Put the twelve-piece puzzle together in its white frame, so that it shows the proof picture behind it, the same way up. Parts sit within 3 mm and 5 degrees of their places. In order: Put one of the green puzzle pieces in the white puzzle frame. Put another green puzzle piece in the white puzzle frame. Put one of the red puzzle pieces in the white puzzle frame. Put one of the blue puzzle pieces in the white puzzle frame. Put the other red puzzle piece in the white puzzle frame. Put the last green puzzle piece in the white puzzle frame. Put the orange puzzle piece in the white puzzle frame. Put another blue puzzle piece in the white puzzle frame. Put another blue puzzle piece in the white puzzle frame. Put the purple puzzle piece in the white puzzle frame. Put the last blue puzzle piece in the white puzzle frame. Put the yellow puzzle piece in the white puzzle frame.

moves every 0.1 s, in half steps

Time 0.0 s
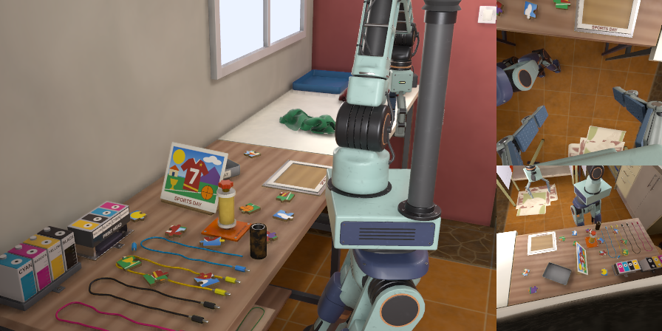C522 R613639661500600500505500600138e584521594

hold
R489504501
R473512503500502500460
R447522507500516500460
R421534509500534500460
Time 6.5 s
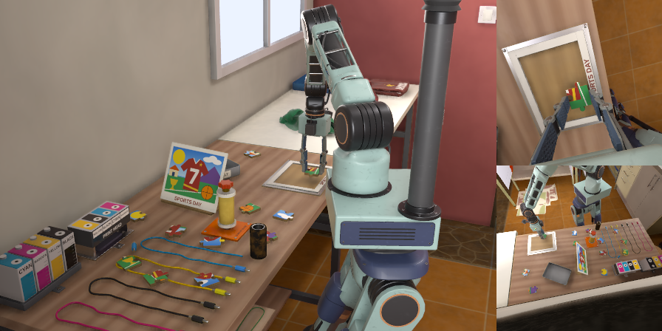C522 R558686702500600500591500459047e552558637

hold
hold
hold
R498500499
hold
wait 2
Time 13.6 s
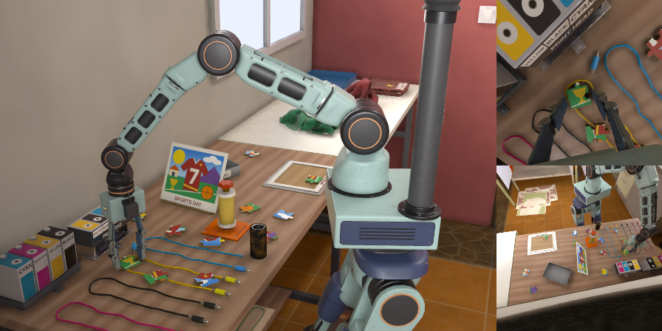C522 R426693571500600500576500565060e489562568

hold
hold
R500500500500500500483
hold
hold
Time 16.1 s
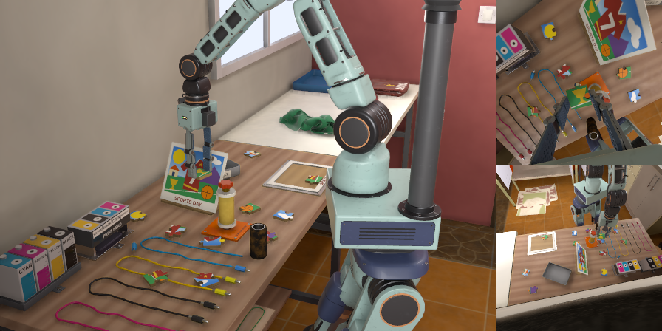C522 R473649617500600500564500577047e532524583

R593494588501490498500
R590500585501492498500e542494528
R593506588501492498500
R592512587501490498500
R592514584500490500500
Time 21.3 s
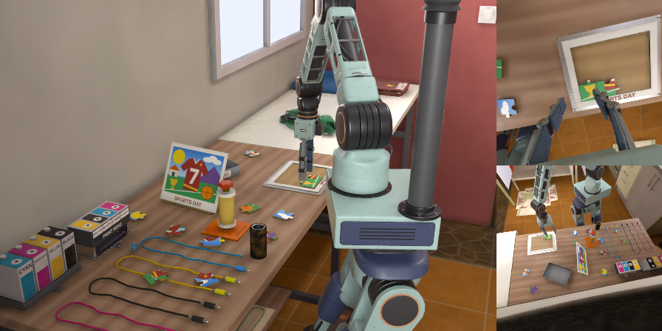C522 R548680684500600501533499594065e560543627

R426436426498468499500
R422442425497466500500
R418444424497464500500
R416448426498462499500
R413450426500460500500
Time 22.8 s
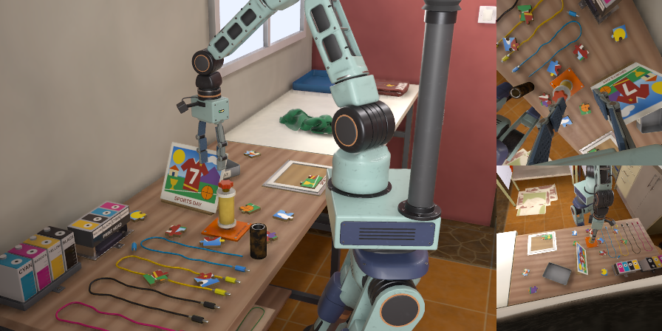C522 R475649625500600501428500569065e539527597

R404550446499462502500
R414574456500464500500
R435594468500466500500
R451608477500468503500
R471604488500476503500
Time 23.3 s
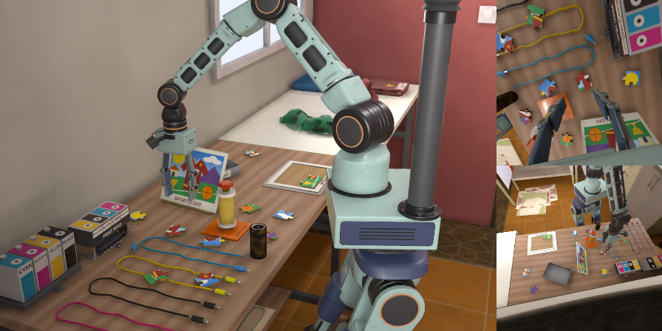C522 R456667615501600500410501544065e519542603

R485590495500482503500
R496564499500490503500
R502540501500494503500
R502518501
hold
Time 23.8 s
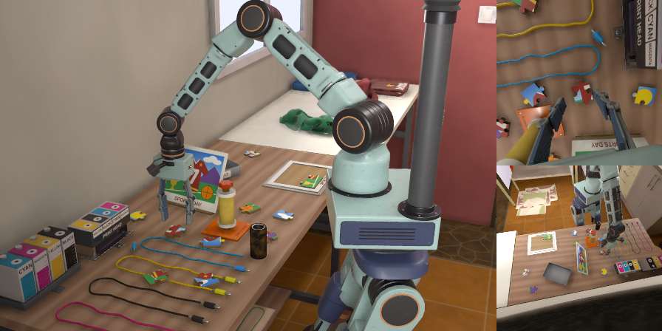C522 R453686613500600500405500532065e512551607

hold
R500500500
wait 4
R493516505
R486532507501498498500
R490534505
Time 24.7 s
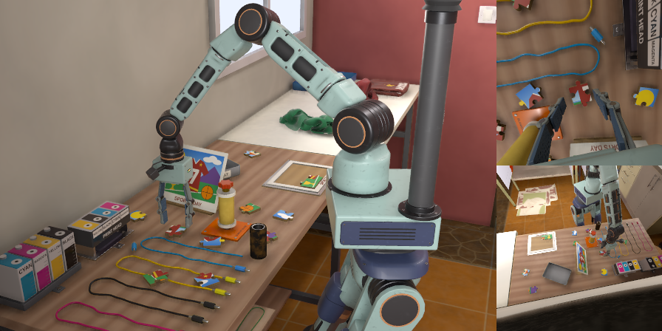C522 R451689614500600500405500532065e510554607

R497526500500500500495
R502518501
R500512500
R500506500
hold
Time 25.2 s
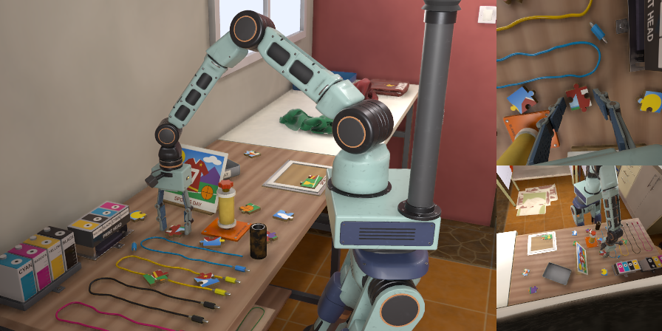C522 R451694614500600500405500532065e508557608

R500500500
R500498500500500500479
hold
R500500500
hold
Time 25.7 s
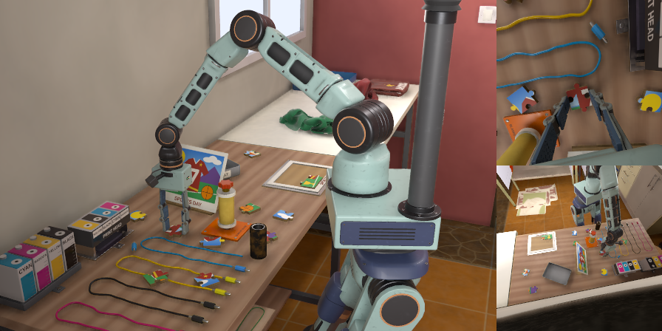C522 R451694614500600500405500532047e508557608

hold
hold
R500480500
R502456501500502500500
R506422502500510500500
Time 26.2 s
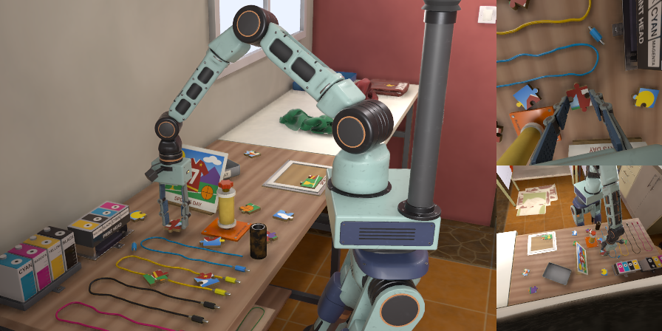C522 R451689614500600500405500533047e510554607

R511398502500520500500
R523382504498526499500
R535380509498528499500
R552392519498530499500
R569404527498534499500
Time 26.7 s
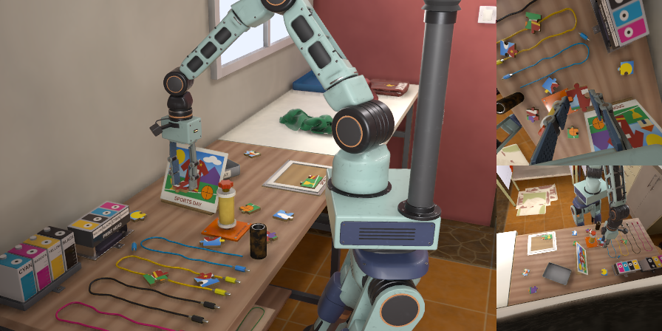C522 R461657617499600501417499556047e526535600

R585424542498536499500
R598446555498538499500
R601472563498538499500
R600490570498538499500
R600504577500540497500
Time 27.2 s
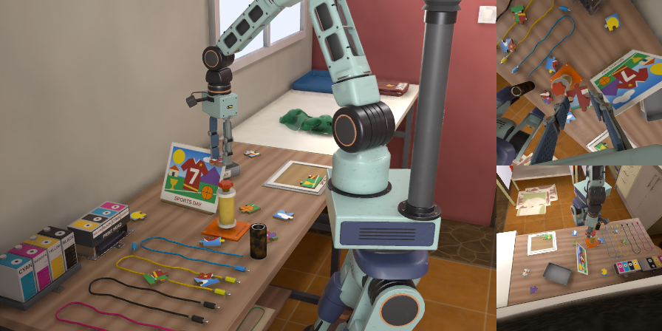C522 R487647634499600500442500582047e544524595

R596514582501542498500
R590522582501542498500
R587526583500540500500
R588532588500540500500
R582536589501540498500e520524551
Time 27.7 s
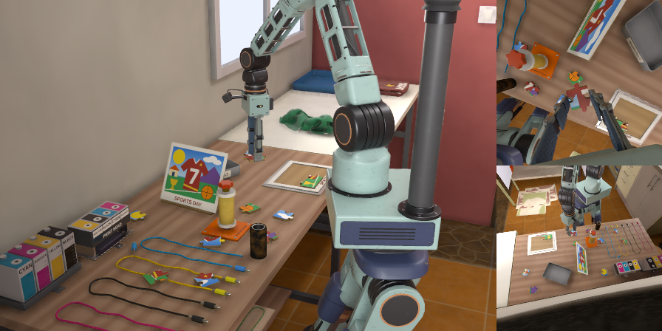C522 R511654656499600499477501597047e550526603

R581540590501540498500
R576540589501538498500
R575544594501538498500
R569544591503536500500
R570548594503536500500
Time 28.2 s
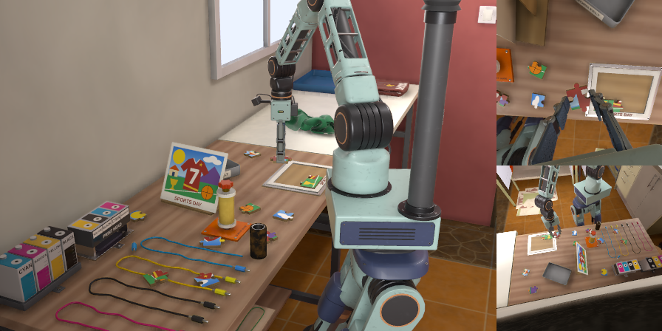C522 R531666681500600499513501599047e555536619

R567550594503534500500
R564558594500532500500
R558562589501528498500
R546564576503522500500
R533562557503518500500
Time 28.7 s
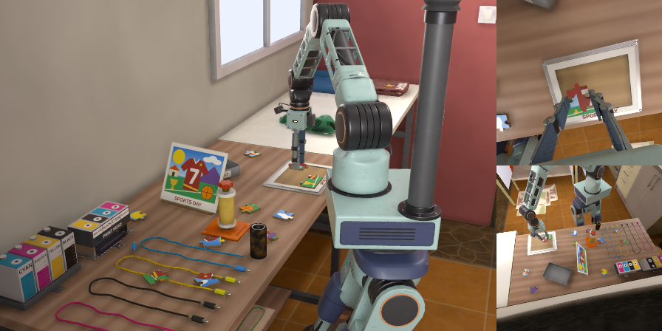C522 R546682704500600499538501592047e559556636

R517550533503510500500
R504536514503504500500
R500518503
hold
hold
hold
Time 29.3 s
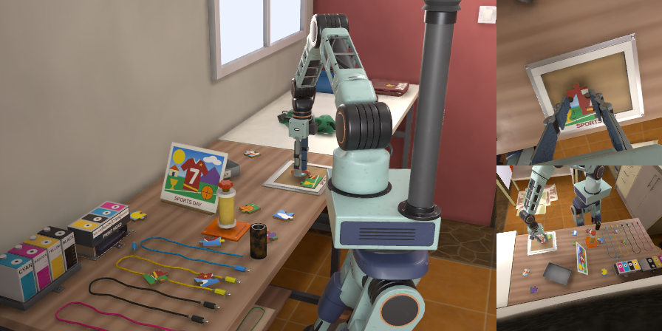C522 R548689707500600500541500591047e559563640

hold
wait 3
R500504500
R500508500
R502512501
R500512500
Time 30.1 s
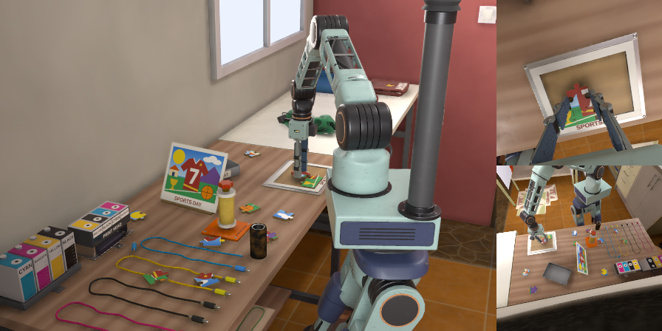C522 R548690707500600500541500591047e559564641

R500514500
R501514498
hold
R500502500
hold
hold
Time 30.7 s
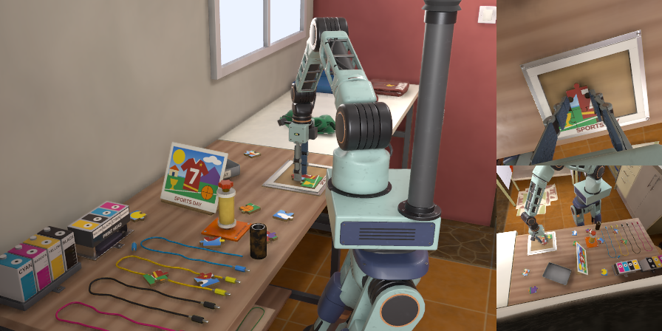C522 R548693707500600500541500591047e559565642

R500500500500500500518
hold
hold
hold
hold
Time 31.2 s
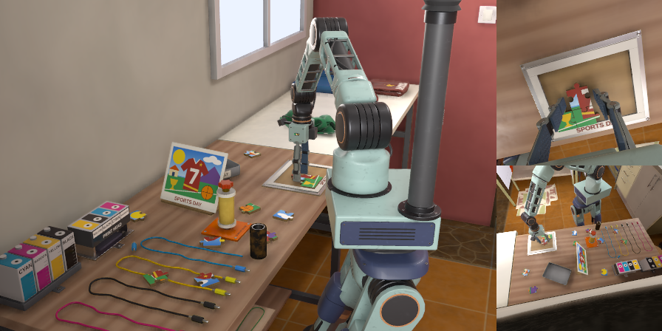C522 R548693707500600500541500591065e559565642

hold
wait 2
R495482496
R490464487
R470446464500498500500
R451440440500494500500
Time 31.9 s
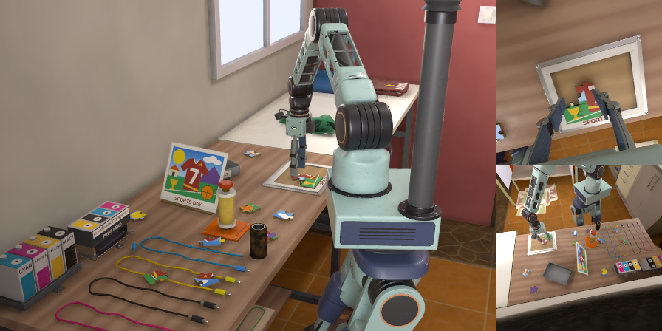C522 R545686703500600500541500591065e558559638

R438438425500492500500
R431442417499492502500
R427446413497492500500
R425448412498492499500
R424450411498492499500
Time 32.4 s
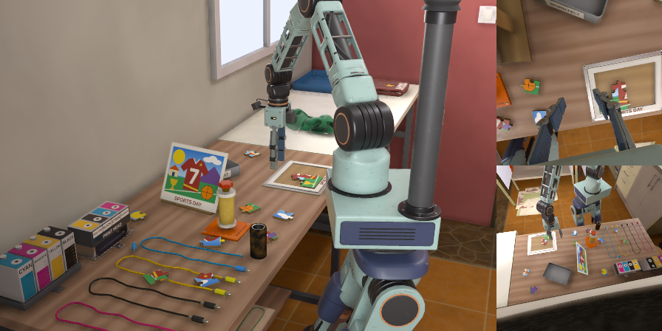C522 R525669679500600501533499594065e550540621

R427452413497490500500
R427452413497490500500
R428454412497490500500
R429456410499490502500
R428458409499490502500
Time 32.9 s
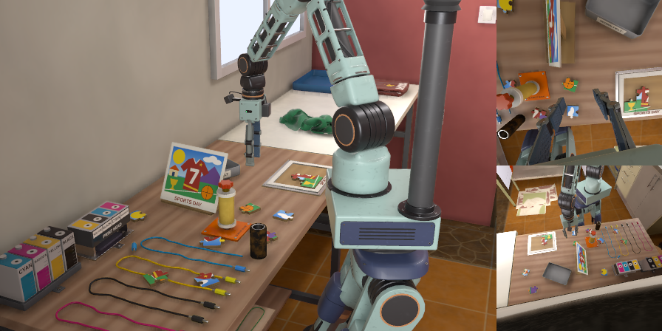C522 R505656655499600501524499597065e545528604

R428460409498490499500
R429462408498488499500
R429466402497488500500
R431472402499490502500
R433480397499490502500
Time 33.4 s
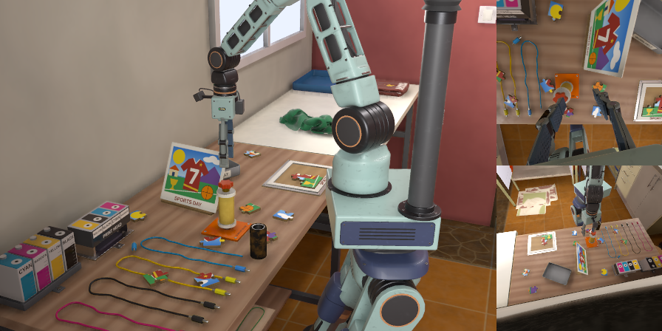C522 R488648631500600500515500599065e542523589

R434490396499490502500
R439508395498490499500
R447530399498490499500
R459560410499490502500
R471586420499492502500e444528510
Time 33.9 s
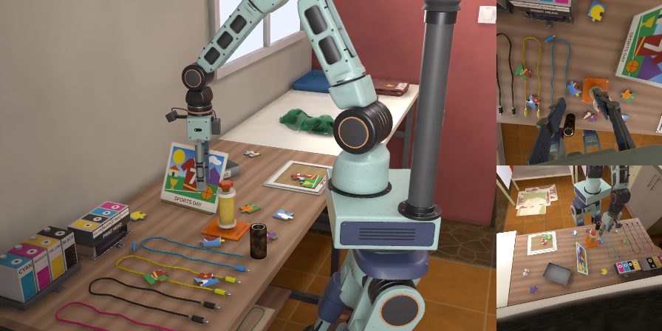C522 R473656602500600501505499600065e534524583

R483604443499492502500
R492612464499492502500
R497606479499494502500
R499586492500496500500
R503562497
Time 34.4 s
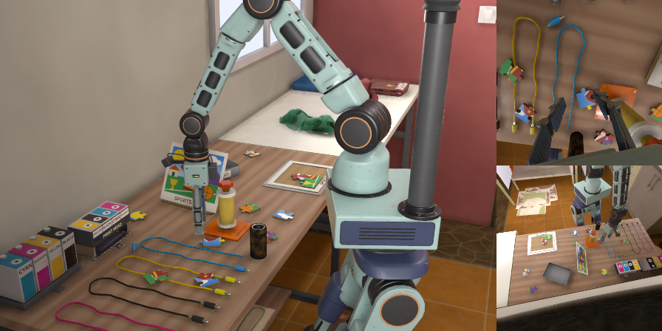C522 R471681594500600500500500600065e516536587

R502538501
R502518501
hold
hold
hold
R505508504
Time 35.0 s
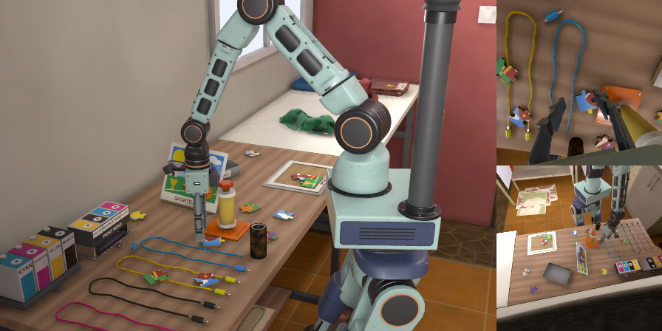C522 R471686594500600500500500600065e512539588

R509516508
R511520509500498500500
R509520508
R506522505
R503524503
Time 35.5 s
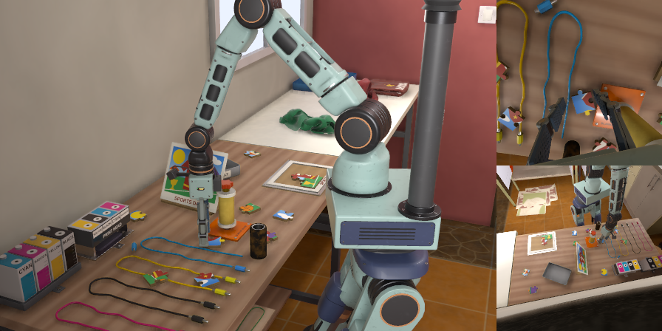C522 R473691596500600500499500600065e510542590

R500518500
R500510500
R500504500
hold
R500500500500500500478
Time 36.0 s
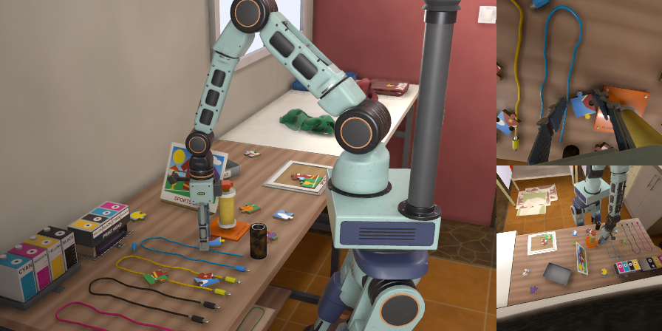C522 R473694596500600500499500600065e509544590

hold
hold
hold
hold
hold
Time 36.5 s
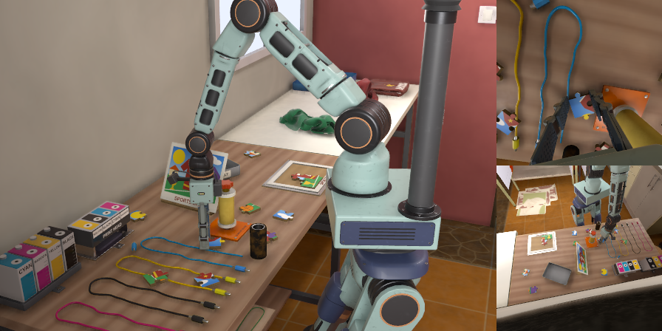C522 R473694596500600500499500600047e509544590

R500500500500500500495
hold
hold
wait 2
R498482499500502500500
R498458499500504500500
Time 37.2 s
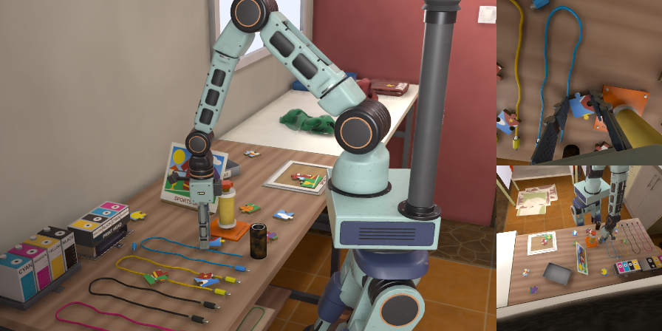C522 R473692596500600500500500600047e509543590

R499424502500512500500
R496398505500520500500
R494382510500528500500
R494380516498532499500
R497380529498534499500
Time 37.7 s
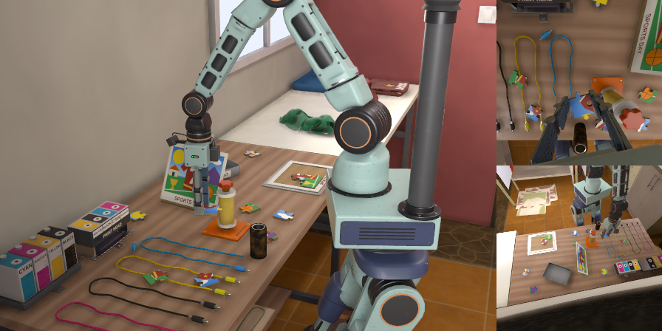C522 R472669598499600501516500599047e526528583

R503390542498536499500
R516410567500540500500
R532434588500542500500
R549466603498542499500
R560494605498542499500
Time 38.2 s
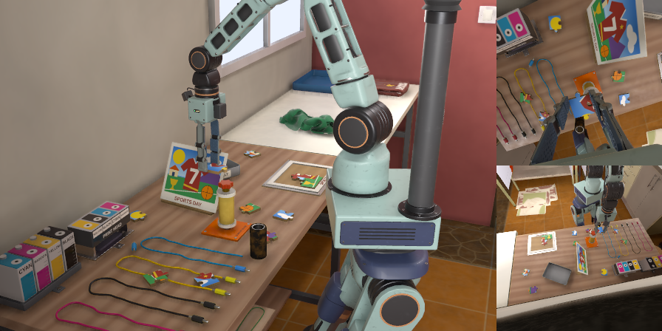C522 R478644617499600500553501585047e539521582

R567514603500544500500
R569524598503546500500
R570530597501546498500
R570532594501546498500
R571534595500548500500
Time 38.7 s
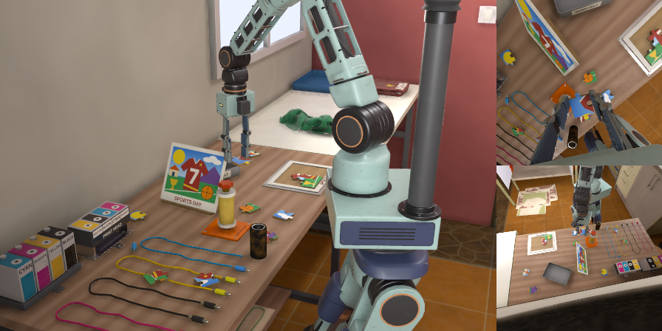C522 R497650644500600499584501555047e539524592

R571536592502546501500e503524555
R569538591503544500500e503528558
R571540592501546498500
R568540593501544498500
R568540593501542498500
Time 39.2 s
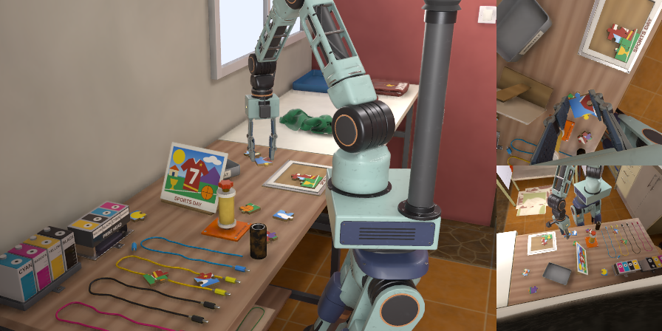C522 R516661669500600499599501515047e540533609

R565542593502540501500
R564544597502540501500
R562544600503540500500
R557544599501538498500
R550548598501534498500
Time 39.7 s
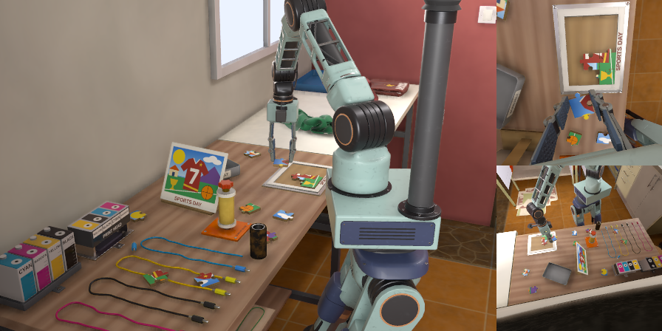C522 R531671693499600499598500480047e541550627

R540552598503530500500
R528554587503526500500
R512554569502520501500
R502544541503510500500
R497534519503504500500
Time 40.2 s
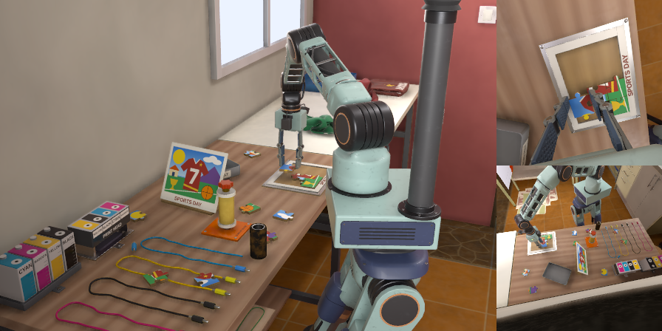C522 R539687716500600498590500457047e544572641

R498516506
hold
R498500499
hold
hold
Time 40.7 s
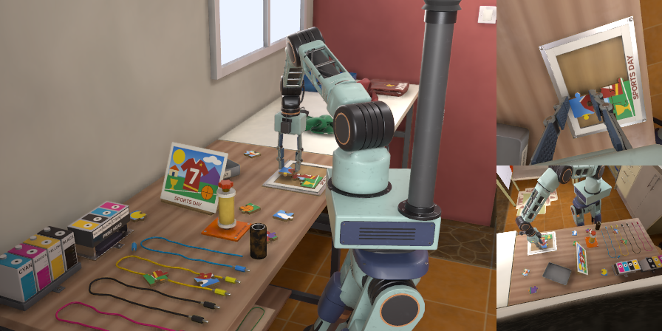C522 R539689716499600500590500457047e544574642

hold
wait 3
R500504500
R502508501
R502512501
R500510500
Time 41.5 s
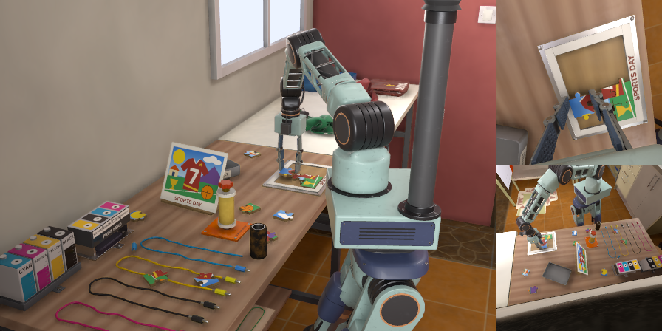C522 R539690717500600499590500457047e544575642

R501506498
R501504498
hold
hold
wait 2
R500500503500500500518
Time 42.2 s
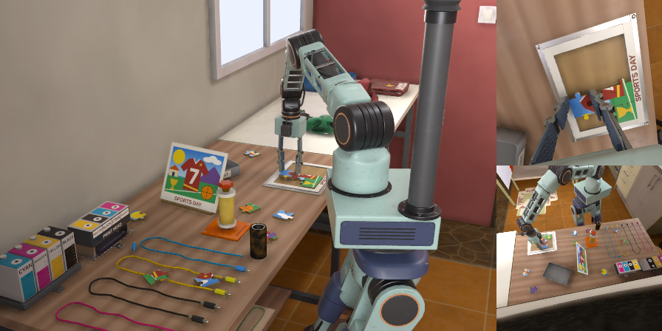C522 R539691716499600499590500457047e544575642

hold
hold
hold
hold
hold
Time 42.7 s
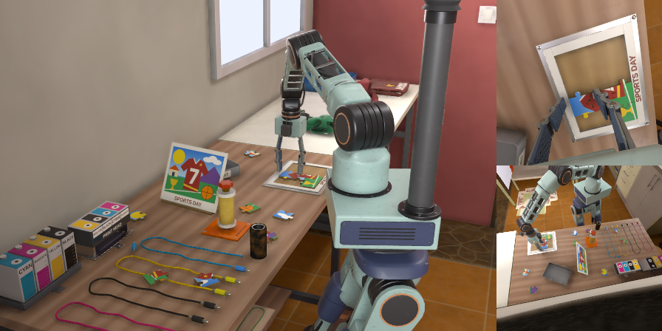C522 R539692717499600499590500457065e544575643

R500482494
R497462485500502500500
R491448452500504500500
R484448420500508500500
R479456395500510500500
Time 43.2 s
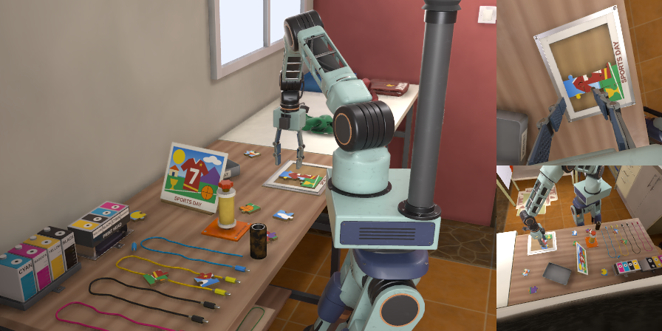C522 R537681704499600500588501453065e542562636

R477468380498510499500
R475482379498512499500
R474488377498514499500
R475490379497514500500
R475492376497514500500
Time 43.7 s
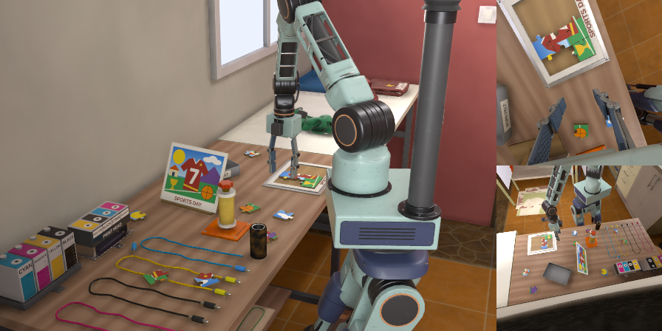C522 R530676671499600501582501443065e536541617

R475494373498516499500
R473496374498516499500
R474498377497514500500
R475500379497514500500
R475502379497514500500
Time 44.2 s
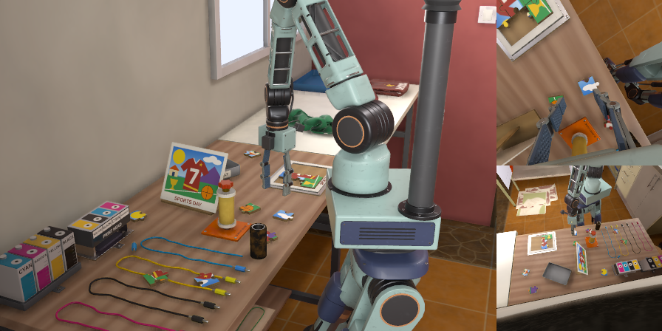C522 R523676637499600501573501432065e533529598

R475506376497514500500
R475512379498512499500
R476518384498510499500
R478528400497508500500
R484534423497506500500
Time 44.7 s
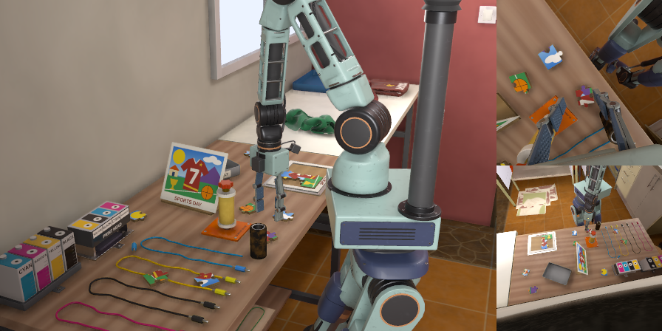C522 R518680609500600501567501425065e529526584

R491536452497504500500
R494530479
R498518496
hold
hold
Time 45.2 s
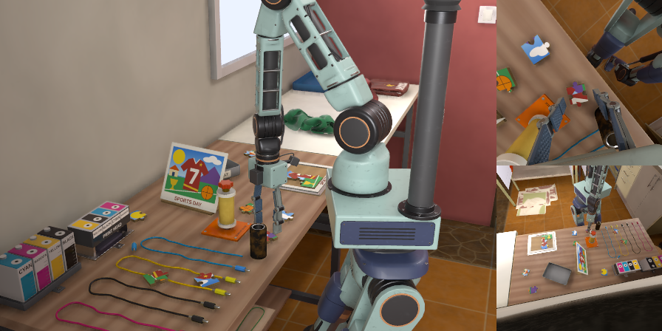C522 R517686603500600500565500424065e525530589

hold
R495516503500504500500
R490532505500508500500
R493536505
R499526502
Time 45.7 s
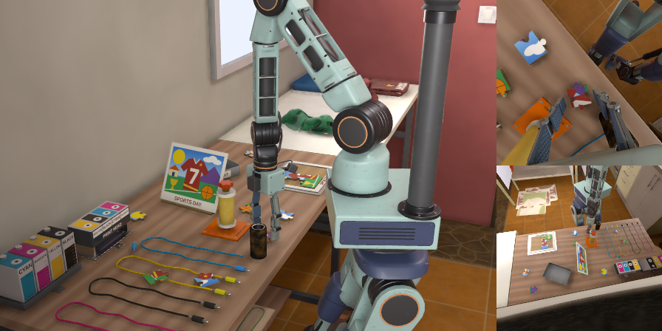C522 R515691604500600500563499422065e522534595

R500516500
R500510500
R500506500
hold
R500500500
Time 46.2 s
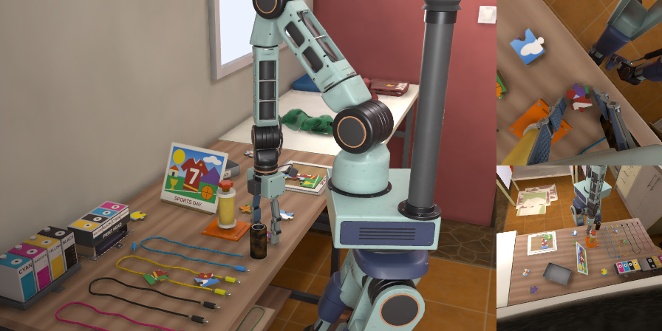C522 R515694604500600500563500422065e522537599

R500500500500500500478
hold
hold
hold
hold
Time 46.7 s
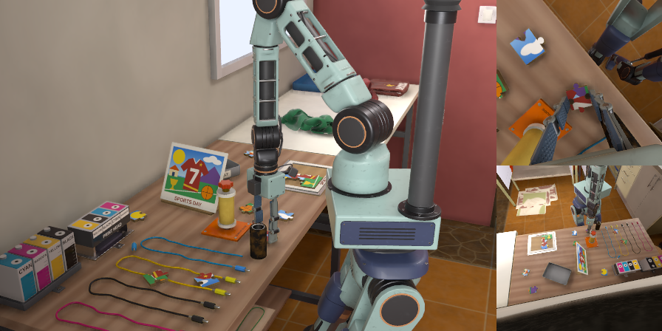C522 R515694604500600500563500422047e522537599

hold
R500500500500500500495
hold
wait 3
R502480504
R504460514
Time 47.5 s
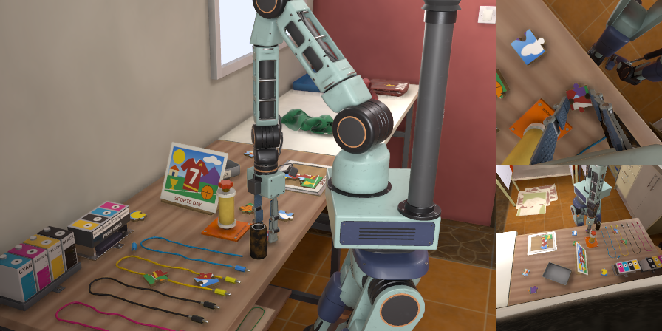C522 R515692604500600500563500422047e523535597

R513446546500496500500
R522442582500492500500e541466474
R531452608500488500500
R539472618501488498500
R539484626501486498500
